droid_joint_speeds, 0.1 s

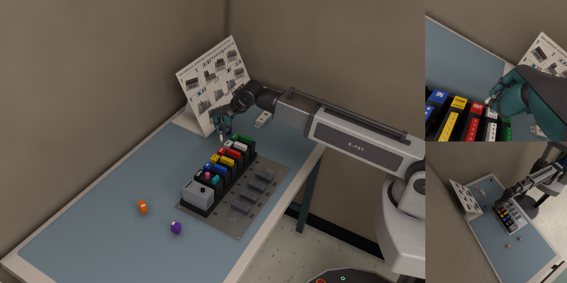R joints 18 94 94 -4 -61 16, 692 -200 169, -3 10 -99, 85 -52 -8, 0, tips 15 41 121, 24 59 122, 6 49 121, -8 29 64, -17 31 57. Torso joints 698. Base. Camera 448 968 1142, 18 -74 -65, -97 -24 1

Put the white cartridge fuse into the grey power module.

[-0.33, 0.05, -0.026, 0.03, -0.09, 0.12, 0.99, 0.000, 0.000, 0.000, 0.000, 0.000, 0.000, 0.000, 0.000, 0.000, 0.000, 0.000, 0.000, 0.000, 0.000, 0.000, 0.000, 0.000, 0.000, 0.00]
